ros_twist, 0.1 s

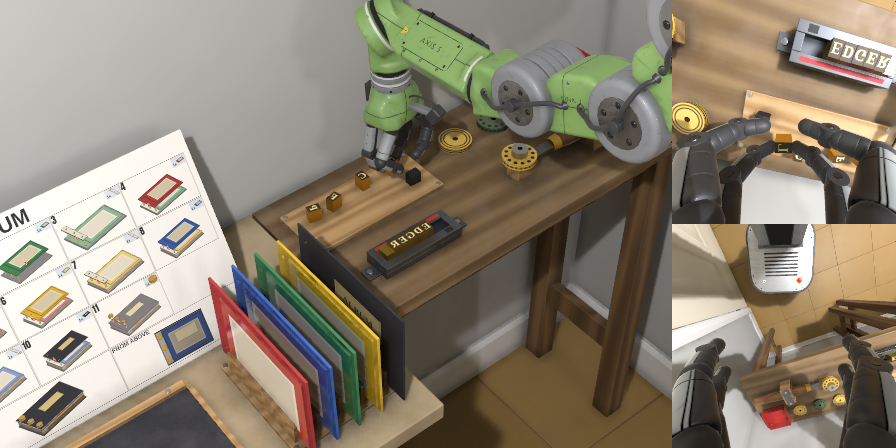R 318 13 240, 0 0 -100, 0 100 0, 126, tips 18 -74 147, 18 74 147, -18 74 147, -18 -74 147. L 562 364 69, -6 -4 -100, -53 85 0, 26, tips 18 21 130, 18 -21 130, -18 -16 147, -18 16 147. Base. Camera -685 804 1210, 70 -19 -69, -30 -95 -5

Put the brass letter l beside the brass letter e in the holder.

right_twist: {linear: {x: 0.000, y: 0.000, z: 0.000}, angular: {x: 0.00, y: 0.00, z: 0.00}}
right_gripper: {position: 0.126}
right_thumb: {thumb_x: 0.000, thumb_y: 0.000, thumb_z: 0.000}
right_index: {index_x: 0.000, index_y: 0.000, index_z: 0.000}
right_middle: {middle_x: 0.000, middle_y: 0.000, middle_z: 0.000}
right_ring: {ring_x: 0.000, ring_y: 0.000, ring_z: 0.000}
left_twist: {linear: {x: -0.135, y: 0.003, z: 0.005}, angular: {x: 0.00, y: -0.02, z: -1.83}}
left_gripper: {position: 0.026}
left_thumb: {thumb_x: 0.000, thumb_y: 0.000, thumb_z: 0.000}
left_index: {index_x: 0.000, index_y: 0.000, index_z: 0.000}
left_middle: {middle_x: 0.000, middle_y: 0.000, middle_z: 0.000}
left_ring: {ring_x: 0.000, ring_y: 0.000, ring_z: 0.000}
cmd_vel: {linear: {x: 0.000, y: 0.000}, angular: {z: 0.00}}
